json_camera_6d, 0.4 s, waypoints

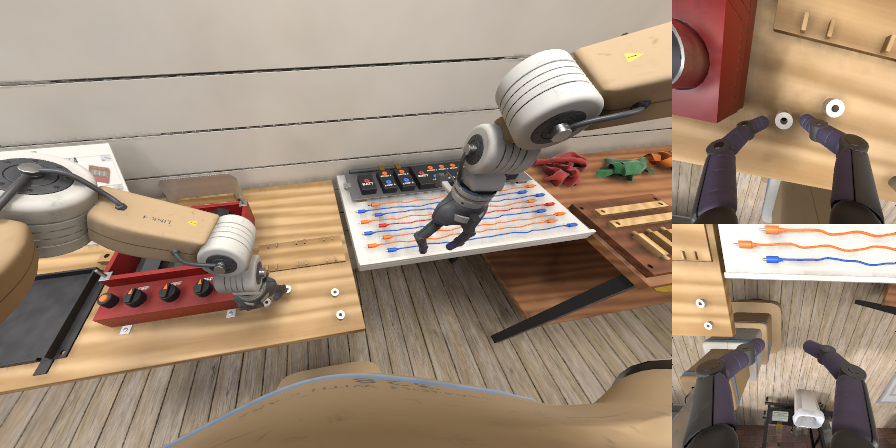R 221 49 486, 0 64 77, 99 -11 10, 45, tips 0 -31 146, 0 30 146. L -187 205 596, -7 50 86, 91 -31 26, 36, tips 0 27 146, 0 -26 147. Base. Camera 1455, 0 -64 -77
{"right": {"position": [0.221, 0.049, 0.486], "rotation": [-0.144, -0.760, 0.634, 0.990, -0.107, 0.095], "gripper": 0.045, "thumb": [0.000, -0.031, 0.146], "index": [0.000, 0.030, 0.146]}, "left": {"position": [-0.187, 0.205, 0.596], "rotation": [-0.398, -0.806, 0.438, 0.914, -0.310, 0.261], "gripper": 0.036, "thumb": [0.000, 0.027, 0.146], "index": [0.000, -0.026, 0.147]}, "base": [0.000, 0.000, 0.000]}

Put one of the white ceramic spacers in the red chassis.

{"right": {"position": [0.221, 0.049, 0.486], "rotation": [-0.144, -0.760, 0.634, 0.990, -0.108, 0.095], "gripper": 0.045, "thumb": [0.000, -0.031, 0.146], "index": [0.000, 0.030, 0.147]}, "left": {"position": [-0.187, 0.210, 0.603], "rotation": [-0.399, -0.807, 0.436, 0.914, -0.312, 0.259], "gripper": 0.030, "thumb": [0.000, 0.022, 0.146], "index": [0.000, -0.021, 0.147]}, "base": [0.000, 0.000, 0.000]}
